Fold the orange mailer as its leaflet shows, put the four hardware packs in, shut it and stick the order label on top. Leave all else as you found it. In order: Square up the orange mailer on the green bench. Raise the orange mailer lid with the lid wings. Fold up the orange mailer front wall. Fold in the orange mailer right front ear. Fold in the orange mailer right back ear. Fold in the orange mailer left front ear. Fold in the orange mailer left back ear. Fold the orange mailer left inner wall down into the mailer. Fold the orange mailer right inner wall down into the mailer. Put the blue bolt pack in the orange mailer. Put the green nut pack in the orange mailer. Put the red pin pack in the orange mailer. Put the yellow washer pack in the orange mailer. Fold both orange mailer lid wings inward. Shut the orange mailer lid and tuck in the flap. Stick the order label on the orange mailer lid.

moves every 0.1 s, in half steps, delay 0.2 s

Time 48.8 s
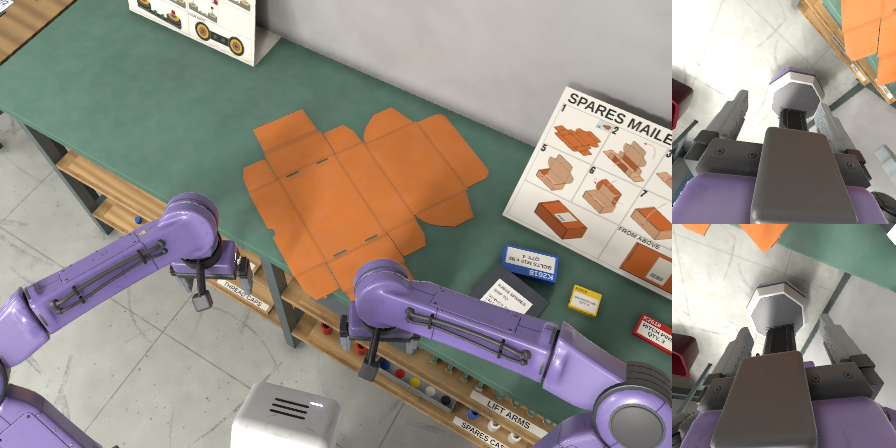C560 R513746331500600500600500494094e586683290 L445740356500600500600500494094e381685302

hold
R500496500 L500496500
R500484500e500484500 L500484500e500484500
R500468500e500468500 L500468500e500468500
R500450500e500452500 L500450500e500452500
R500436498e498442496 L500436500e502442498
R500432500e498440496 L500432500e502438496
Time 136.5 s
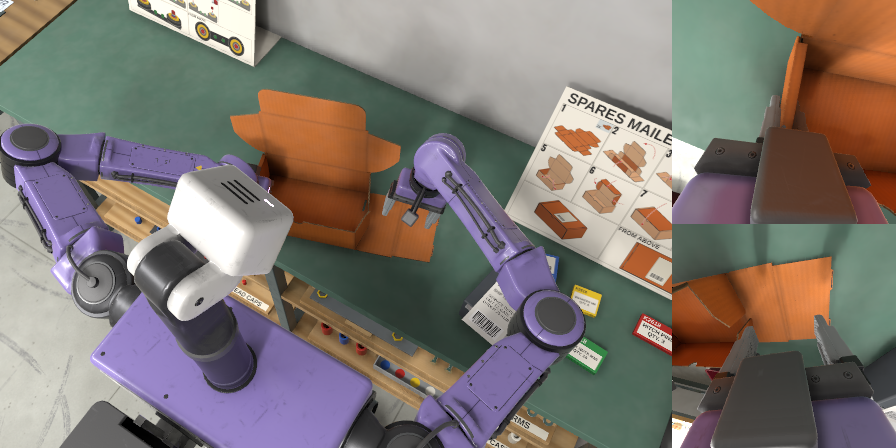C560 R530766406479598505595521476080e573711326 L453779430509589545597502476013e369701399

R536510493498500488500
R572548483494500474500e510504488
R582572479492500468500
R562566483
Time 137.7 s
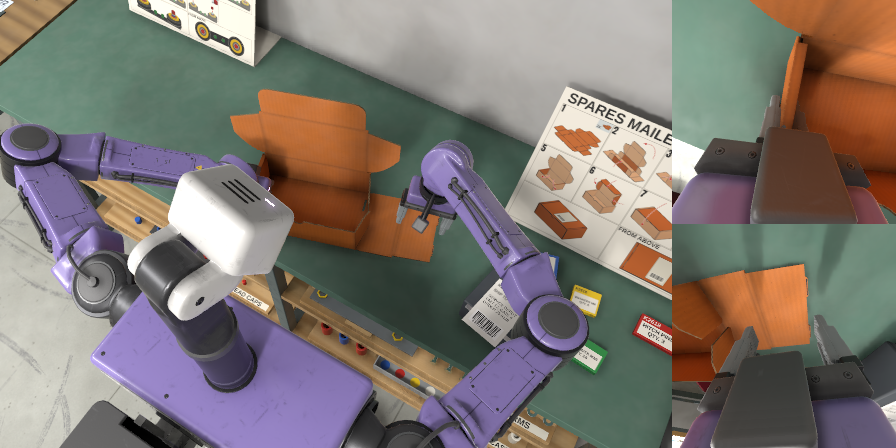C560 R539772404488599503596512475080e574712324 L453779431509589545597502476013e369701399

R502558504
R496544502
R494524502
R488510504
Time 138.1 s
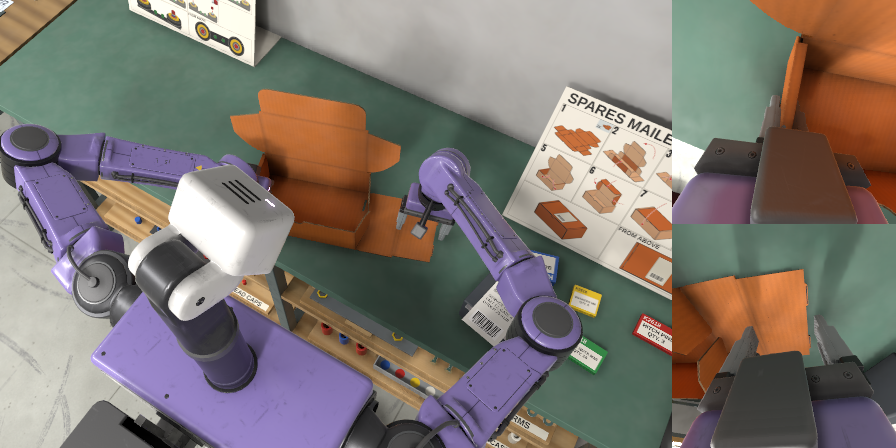C560 R539778405490599502596511476080e573715325 L453779431509589545597502476013e369701399

R482504506
R478504506
hold
hold
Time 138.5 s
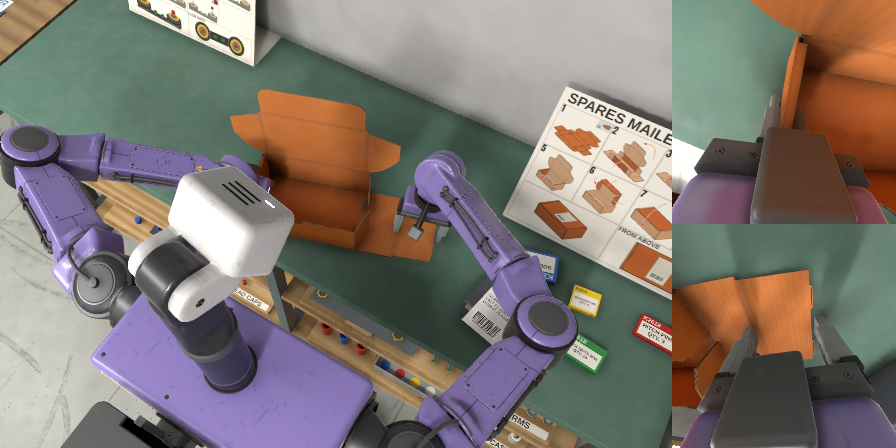C560 R538781405491600502597509476080e572716326 L453779430509589545597502476013e369701399

hold
R488502504
R486500504
R486490504
R486480504
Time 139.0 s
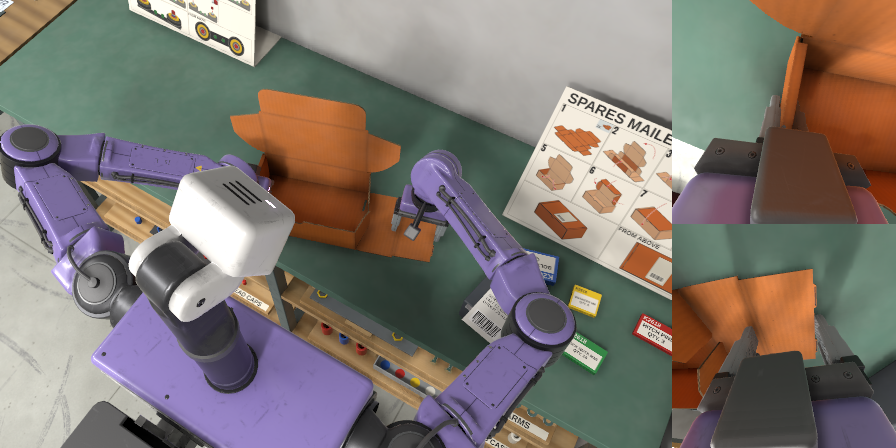C560 R537781405492600502597509476081e572716327 L453779430509589545597502476013e369701399

R484462504502500506500e504490498
R480448504502500510500e506486496
R472436506504500516500e508484494
R464430509506500522500e508486494
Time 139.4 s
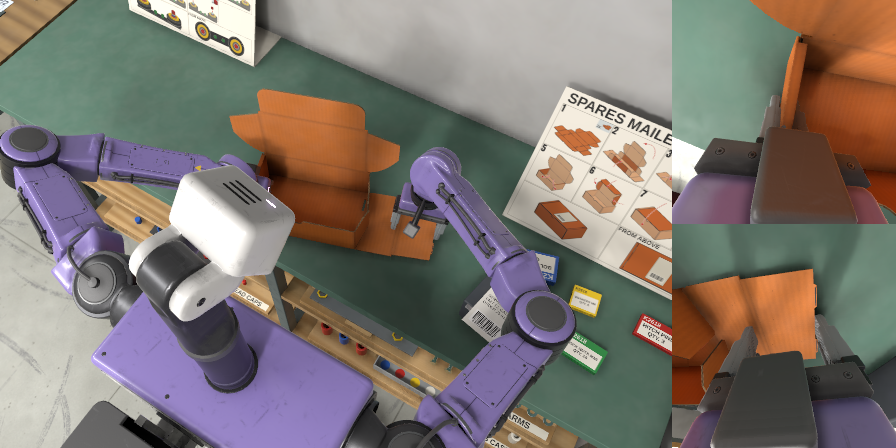C560 R537779405492600502597508476082e572714327 L452779431509589545597502476013e369701399

R456432511506500528500
R450436513508500532500
R446448513506500528500
R452462511504500522500
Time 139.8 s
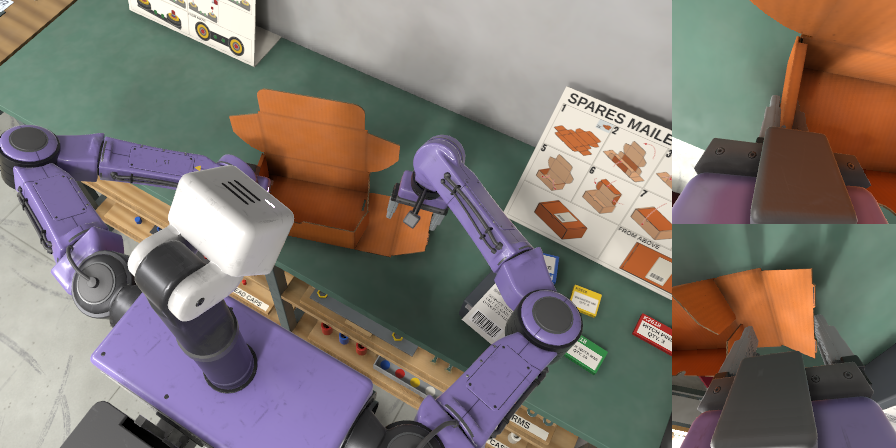C560 R534770406486599504596515476081e573712326 L452779431509589545597502476013e369701399

R490486502500500506500
R534512494498500490500e506502494
R572546485494500476500
R584572481494500470500
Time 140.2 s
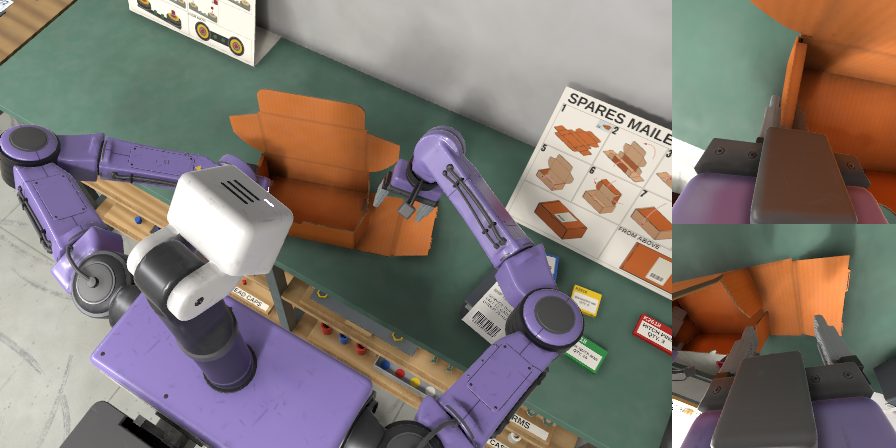C560 R526761408473596507593528476080e573711326 L452779431509589545597502476013e369701399

R564564485494500476500
R538542491
hold
hold
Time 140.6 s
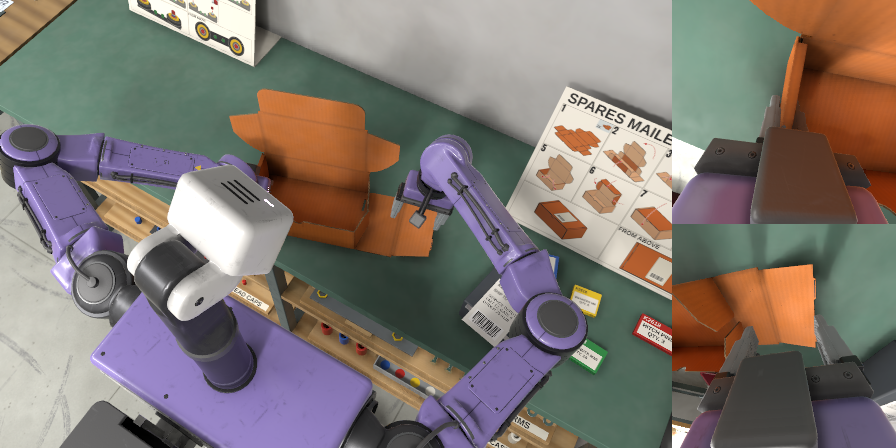C560 R537770405486599504596515476080e574712325 L452779431509589545597502476013e369701399

hold
hold
R500524502500500498500
R498544504498500496500e490524506
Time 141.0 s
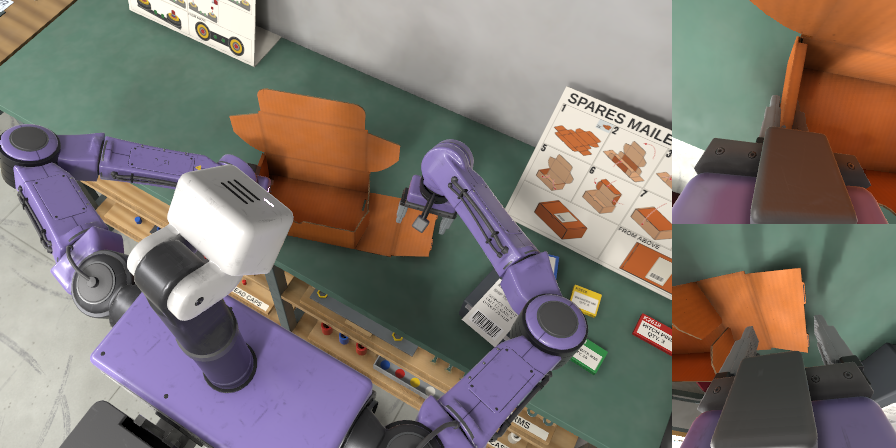C560 R539772405488599503596512476080e574712324 L452779431509589545597502476013e369701399

R490548506
R482534506
R478508506500498502500
R478488506502500504500
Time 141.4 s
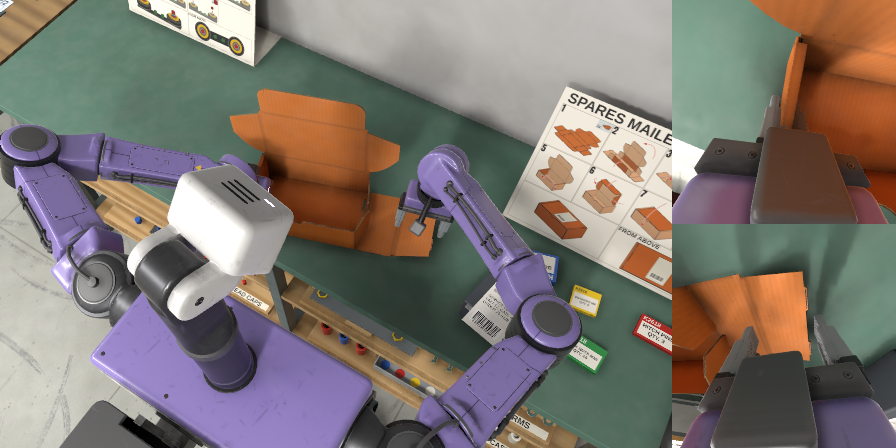C560 R538777405490599502596511476080e573714325 L452779431509589545597502476013e369701399

R476466506504500510500
R470448508504500516500
R460440511506500524500e506490496
R456440513506500528474e506500492
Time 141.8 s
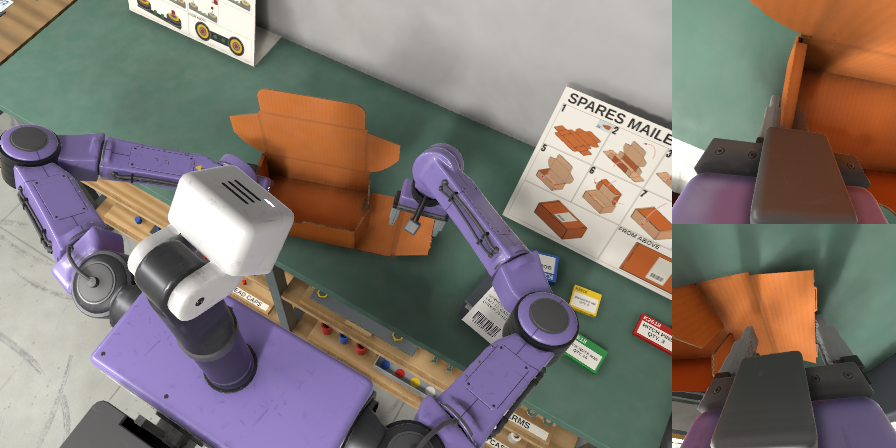C560 R535775406488599503596513476081e572714326 L452779431509589545597502476013e369701399

R470456508506500524500e506506494
R490476504504500516460e506506494
R508494500502500508473e508502492
R512500498500500498467
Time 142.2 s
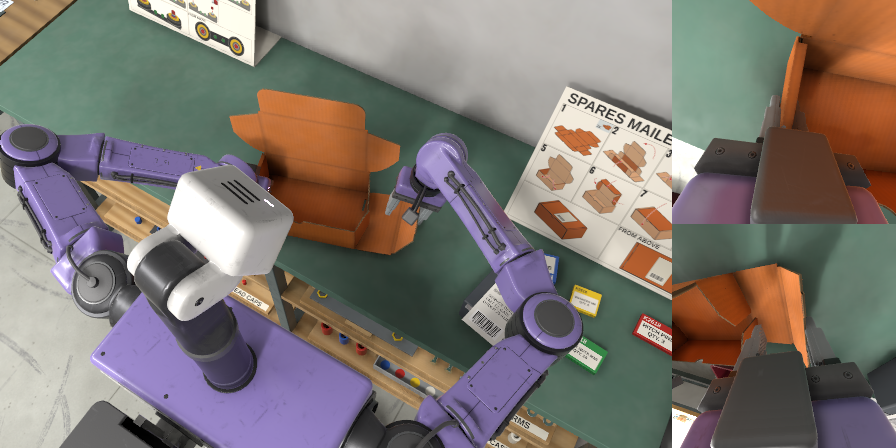C560 R530766407475597506594525477041e573713326 L452779431509589545597502476013e369701399

R502498502494500476500
R484488504487500456500
R472472508487500452500e445444561
R464456511489500460500
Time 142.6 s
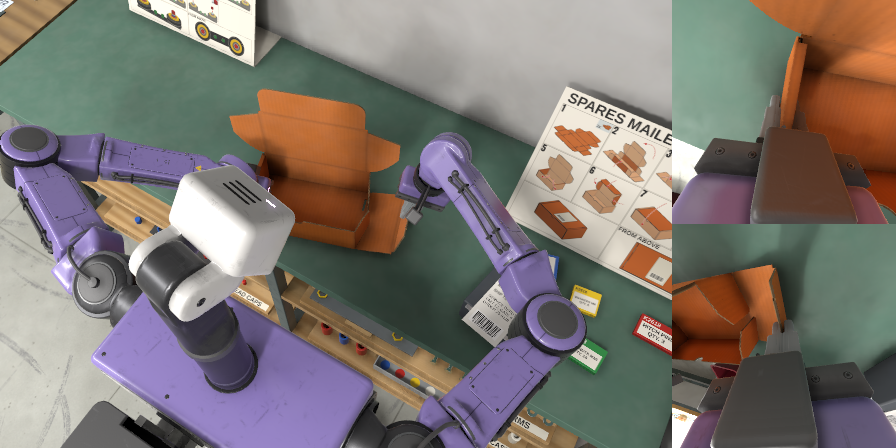C560 R531766407479598506595522476003e574712325 L452779431509589545597502476013e369701399

R460444511
R454440513
R444444515
R438452517e462476525
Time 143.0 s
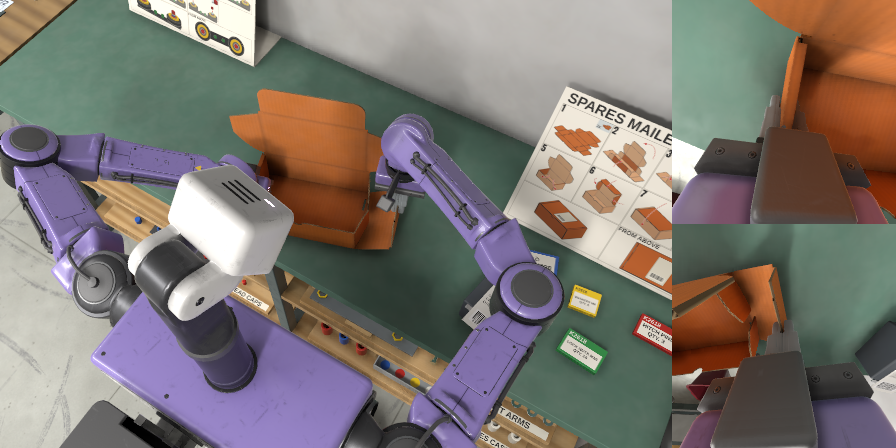C560 R526760408500600500597500476003e566704333 L452779431509589545597502476013e369701399

R438464517
R444474515
R460488511
R476496506
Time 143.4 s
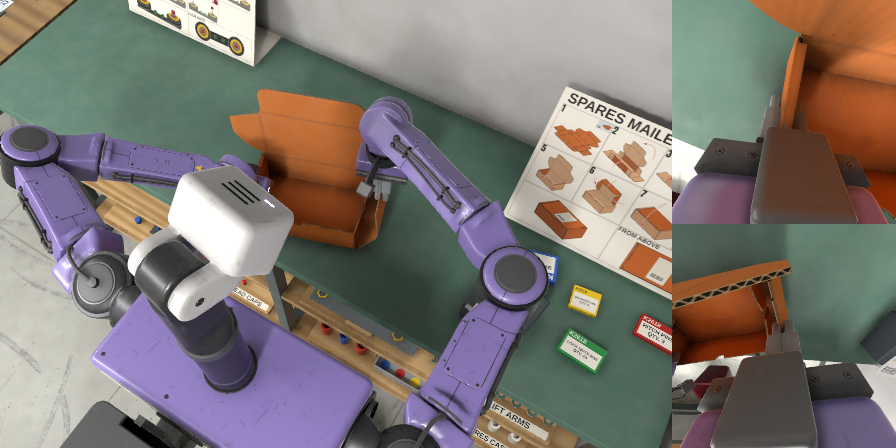C560 R517752410501600499597499476004e559698338 L452779431509589545597502476013e369701399

hold
hold
hold
R500502502500500500500
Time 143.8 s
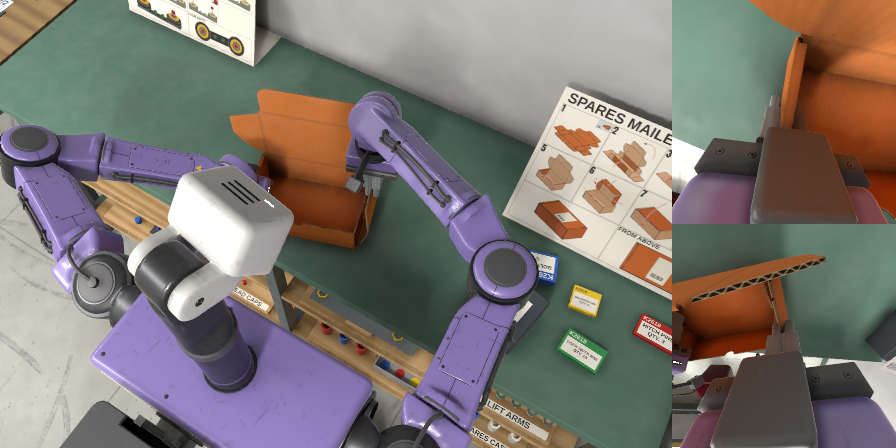C560 R514750411501600499597499476004e556697339 L452779431509589545597502476013e369701399

hold
hold
R500502502
R500502502500500502521
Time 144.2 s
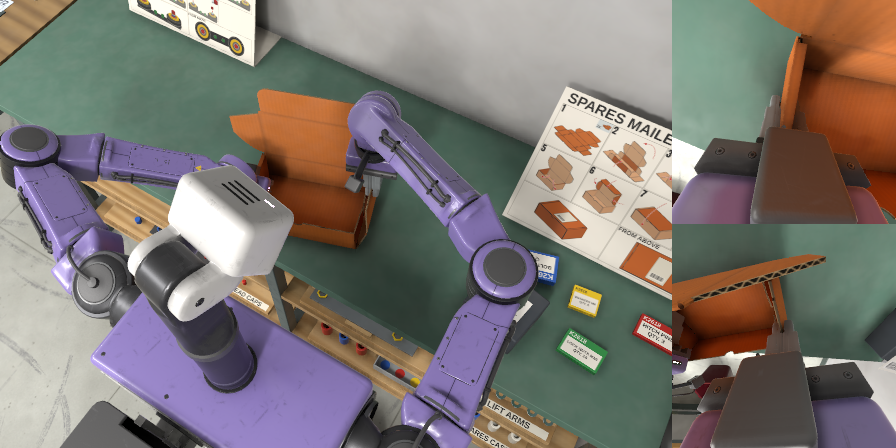C560 R514750411501600499597499476003e556697340 L452779431509589545597502476013e369701399

hold
hold
hold
R504500500
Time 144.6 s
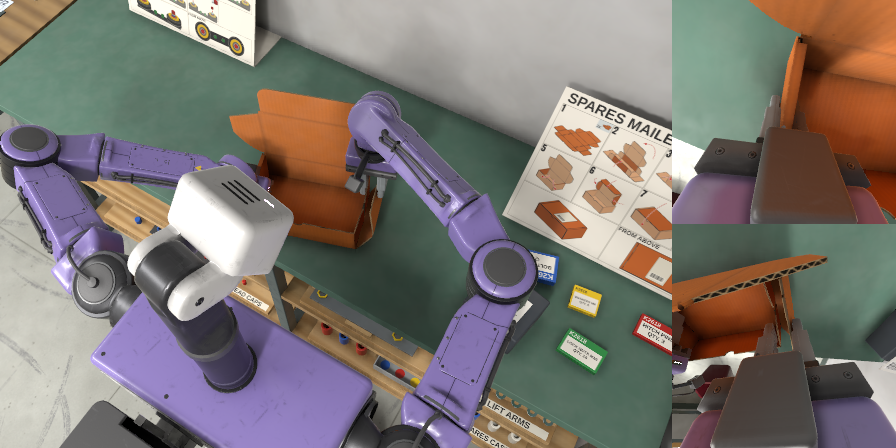C560 R514750411501600499597499476024e556697340 L452779431509589545597502476013e369701399

R526488496504500514500
R558472487508500528500
R612478474513500548500e615542412
R659500462515500560500e632570380 Le514498510
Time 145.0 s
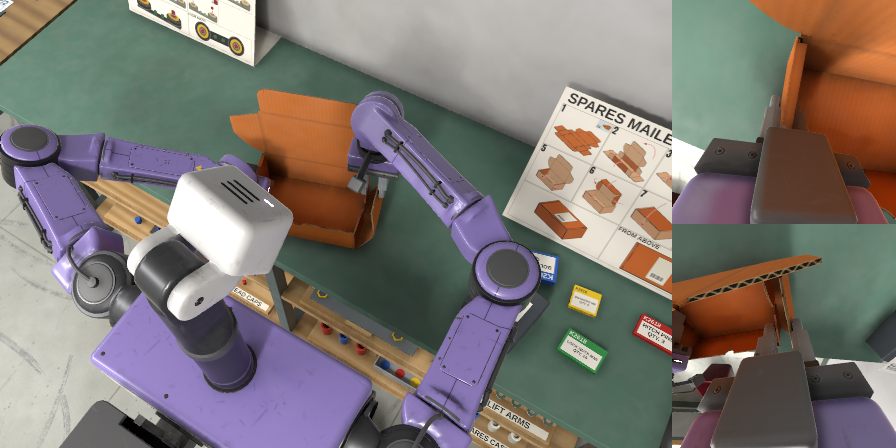C560 R515749411498600500597502476024e557697339 L452779431509589545597502476013e369701399

R675536458515500562500e618590372
R665564460513500552500e586586385
R620590470511500538500e549580419
R568606483506500526500e521570452
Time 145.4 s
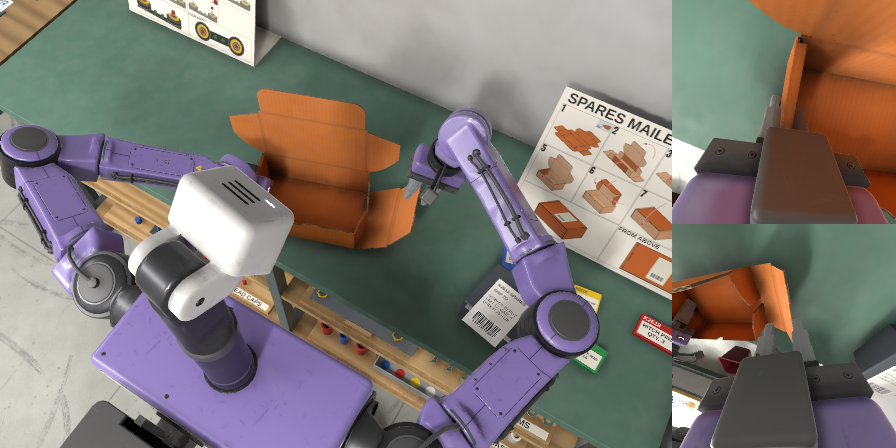C560 R538750406468594508592533477024e575705323 L452779431509589545597502476013e369701399

R504596500504500518500e500560484
R446570515502500514500e486546506
R410526523504500514500e480528524
R396488525504500518500e480514526
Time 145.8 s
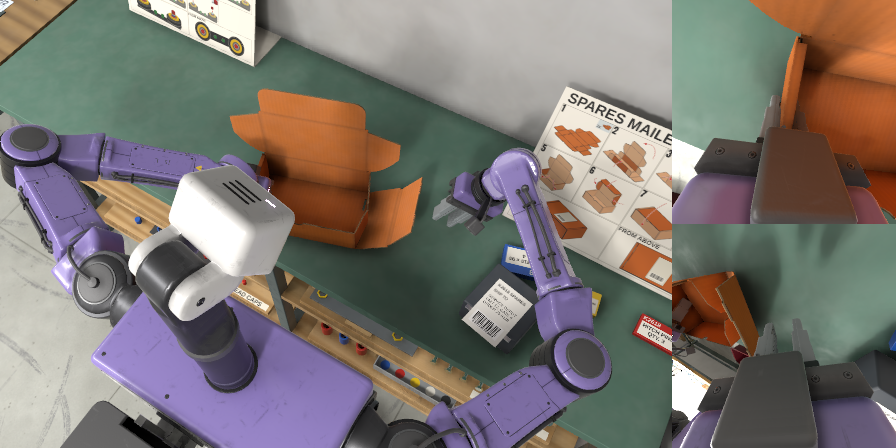C560 R548764403454588511585548479024e581717313 L452779431509589545597502476013e369701399

R404474525506500522500e484512518
R416476521506500528520e486518512
R430492519506500528500e486528508
R440504515506500528524
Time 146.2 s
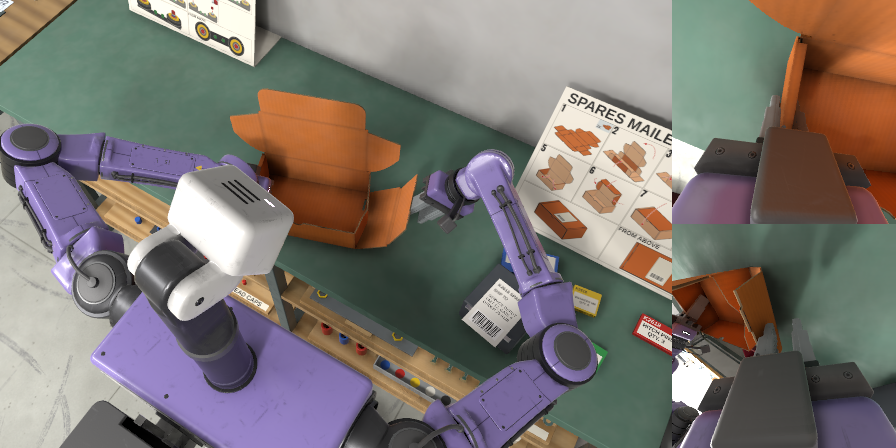C560 R533764407446583514581556480029e578721317 L452779431509589545597502476013e369701399

R442512515506500524500
R442512517504500518504
R440506517
R440498517498500498492e478502526
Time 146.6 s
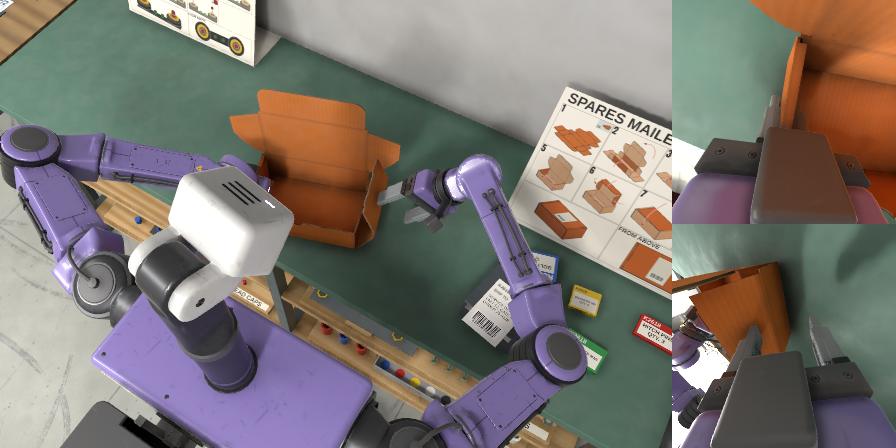C560 R524764409435574516572567482068e576725318 L452779430509589545597502476013e369701399

R442494515496500486500
R446492515494500474494
R450496513491500462500
R454502513489500454509
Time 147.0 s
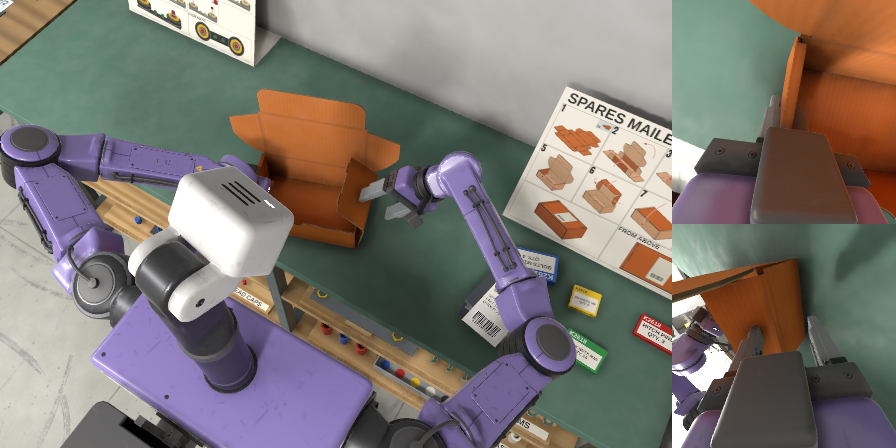C560 R514763411434574516572567482058e573726321 L452779430509589545597502476013e369701399

R458510513487500448500
R462518511485500442495e439442565
R472528508485500440500
R484538506487500440497
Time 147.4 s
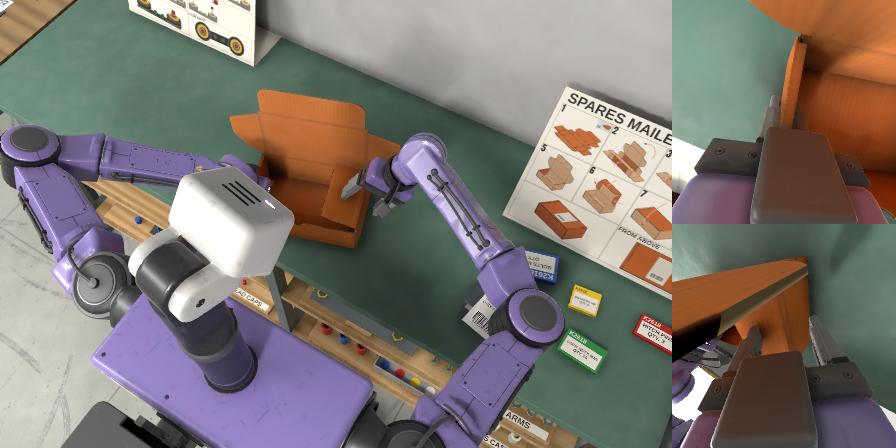C560 R507763413454588511585548479067e568718330 L452779430509589545597502476013e369701399

R496548512505504442500
R508554518529506442490e476482516
R518554524551506445500e502490498 Le512498508
R524550526563506453487e520500488
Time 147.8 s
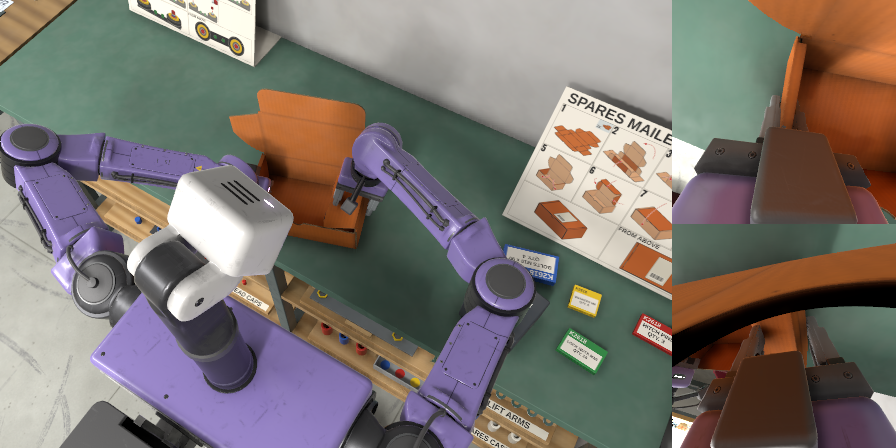C560 R504768414480598506595521477060e558710339 L452779430509589545597502476013e369701399

R524536522558504465500e518500490
R518526516544504475490e514504490
R520514508526504484486e512500492 Le516494512
R518510502512504490471
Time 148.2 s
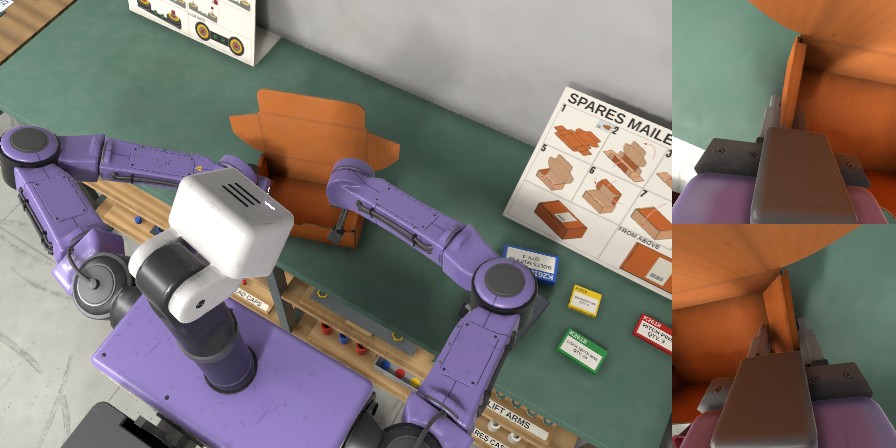C560 R508776418509592537597500476029e559709338 L452779431509589545597502477013e369701399

R512508500
hold
hold
R504508502
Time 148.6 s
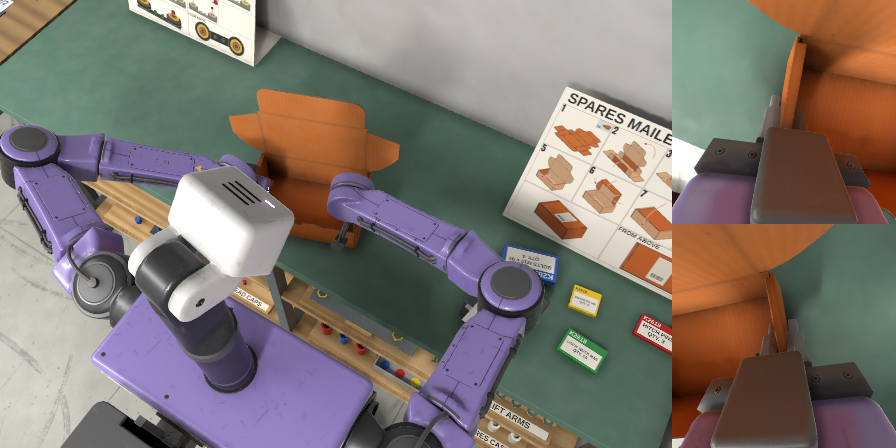C560 R510776418513589545597498476013e561709337 L452779431509589545597502476013e369701399

R504508502500504494500
R504510502500504494508
R502516502
R502522502500504496508
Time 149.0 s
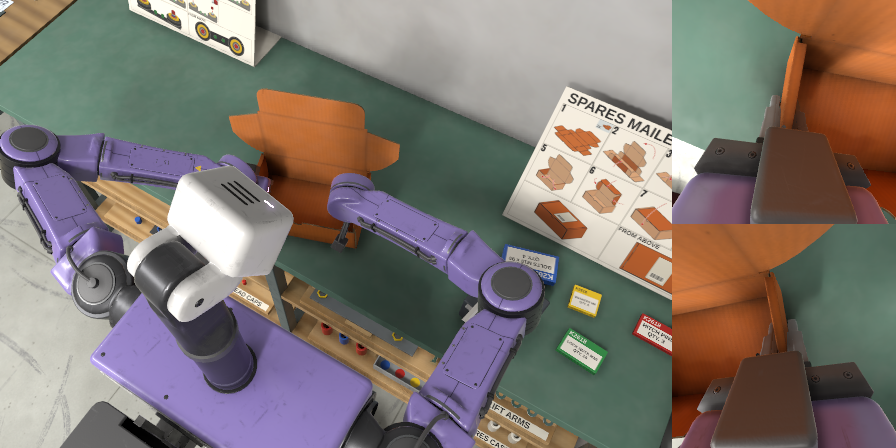C560 R510777418513588545597499476013e562709336 L452779431509589545597502476013e369701399

R500532502
R500536502498502498508
R500534502
hold
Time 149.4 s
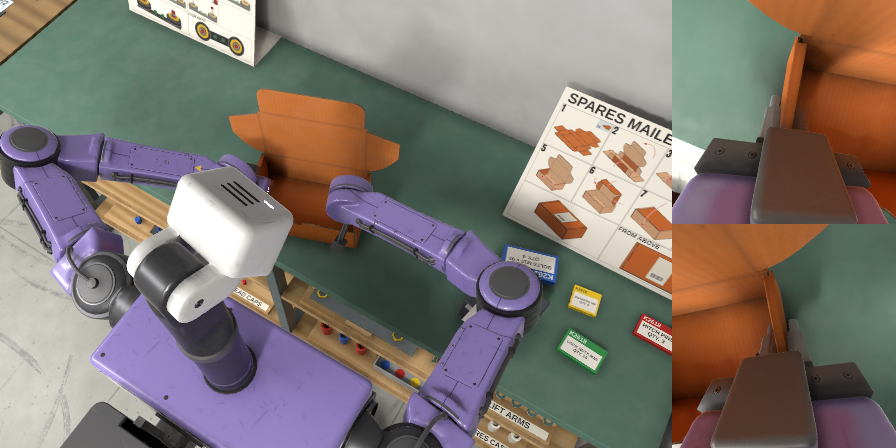C560 R510778418514588545597498475015e561709337 L452779431509589545597502476013e369701399

hold
hold
hold
R500510504502500498490 L498504506
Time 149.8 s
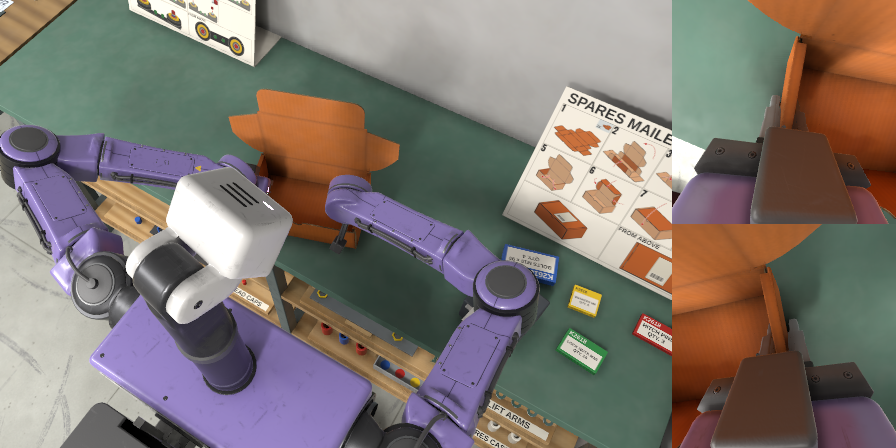C560 R510779418515589544597497474015e560710337 L452779430509589545597502477013e369701399

R502500502 L502502506
R516498492502504498500 L514502500506502508500
R532498478502510494493e520494486 L532502494506504508500
R551498461502514494493e536490473 L552504485506508508500
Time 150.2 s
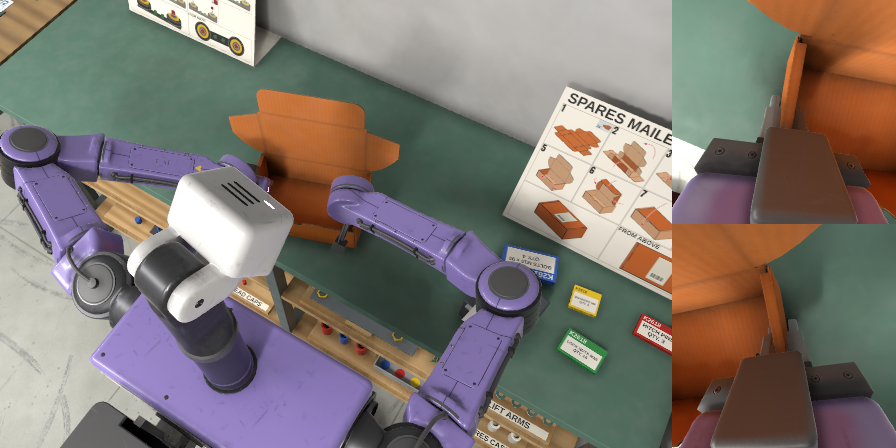C560 R510779418513589544597498475014e561710337 L452779431509589545597502476013e369701399

R563498449500516494493e545490463 L568504479504512508500
R573500441500518494500e547486457 L578506475504514508500
R579500437498520494500e551486451 L586508473502516508500e603474551
R583500433498522494500e553484445 L592508471502516508500e613474548
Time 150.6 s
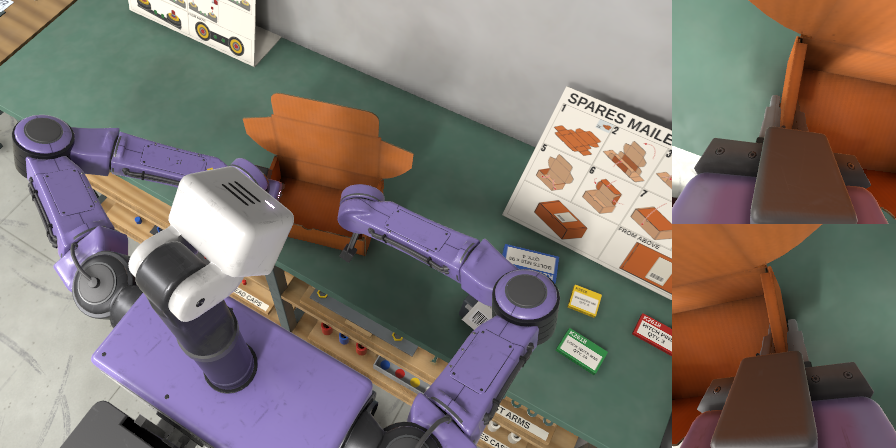C560 R517779412515588544595499470013e566709333 L460779428512588546596502471013e375699403

R587500429498522496500e553486441 L596510469502518508500e613482542
R587500429498522494500e549486437 L598510469504516508500e617488536
R585500431498522494500e547486435 L598510469504516508500e614492530
R581500433498520494500e541488437 L592510471504516508500
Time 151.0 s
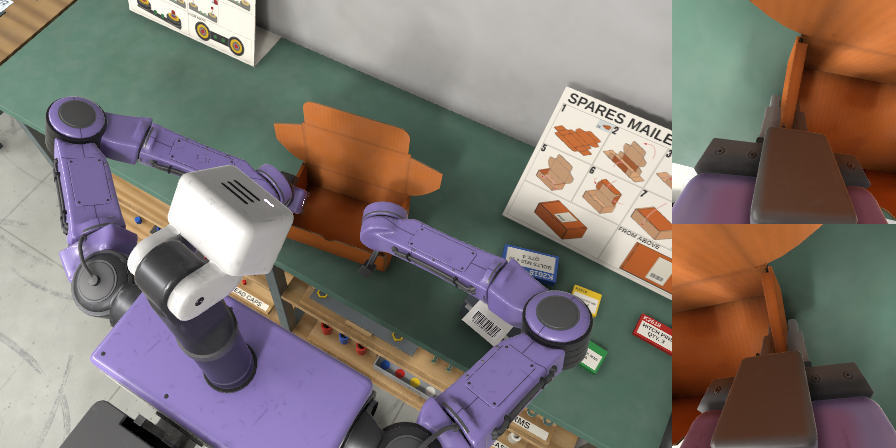C560 R528779403519588543592499461013e575707323 L473779424516588544593502462013e388696409

R575500439498520494500e535490440 L586510473504514508500
R567500445498518494500e529492446 L576510477504512506500
R557500453498516494500 L564512481504510506500
R540498469 L544510487
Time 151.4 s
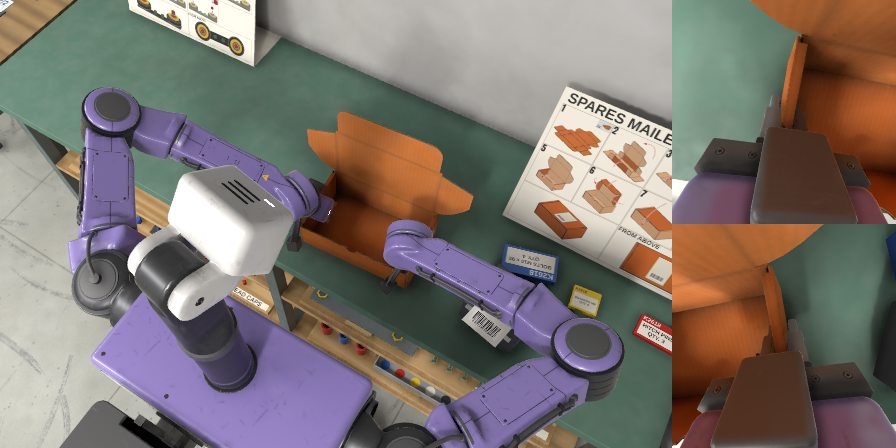C560 R540779392523589540588499452013e583706312 L487779419520589542588503453013e402695413

R524498484 L524510496506502506500
hold
hold
hold
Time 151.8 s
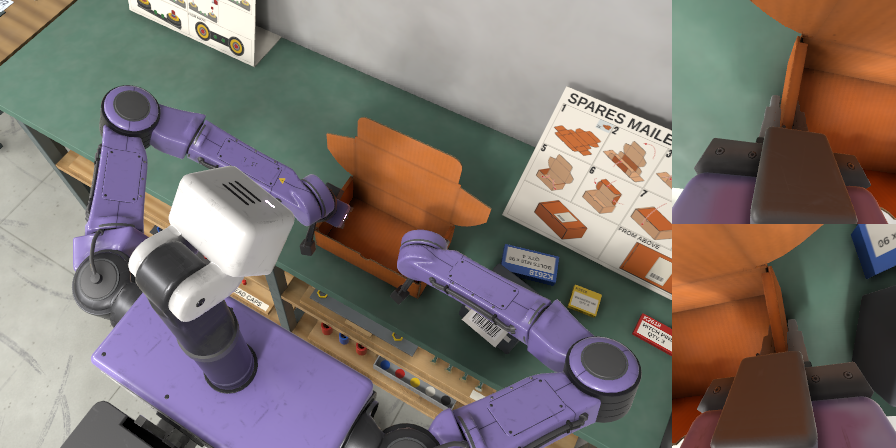C560 R547779386525589539585499447013e586705305 L496779416522589540585502448013e410695414

hold
R504498502500502494515 L498508504506498506515
R504490502 L498500504
R504472500 L498468504
R502450500 L500428502504498506500
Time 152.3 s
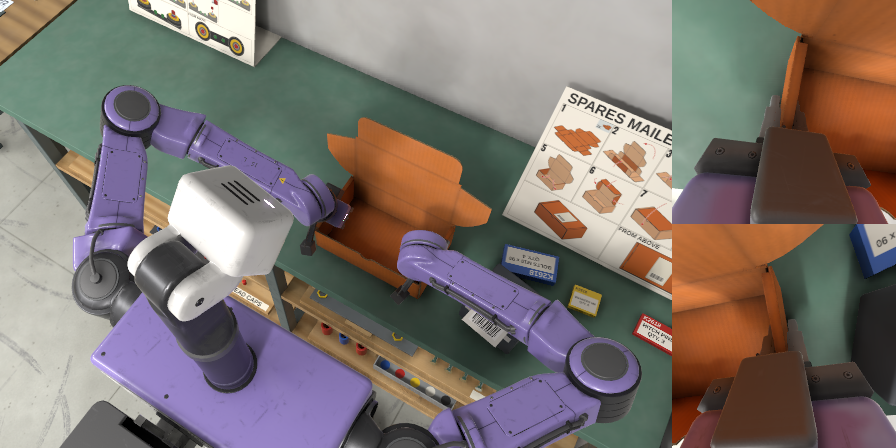C560 R547778386526588539585498447022e586705305 L496779416522589540585502448015e411695414

R502424500e502464490 L498380500498508510500e478438486
R504406498498498500500e504458484 L488352492488522518510e456436483
R518398498494482498500e509462464 L456352483470550532500e430448479
R540402497486460496510e515468444 L422370475455572547512e420462477
